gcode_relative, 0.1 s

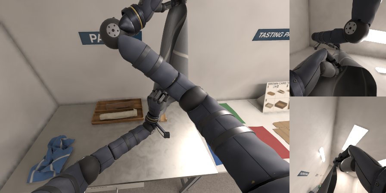R 571 -149 1651, 36 -92 -18, 6 -17 98, 0, tips 13 48 122, 23 51 126, 4 49 125, -13 47 122, -27 49 109. L 533 -155 1344, 56 -64 53, 35 -40 -85, 0, tips 15 -37 125, 17 -53 126, 6 -44 75, -10 -40 66, -21 -39 60. Base. Head -6 40. Camera 135 -8 1649, 76 -7 -64, -10 -100 0

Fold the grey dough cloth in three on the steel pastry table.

T2 M100 (thumb) -0.1 -1.2 -0.7
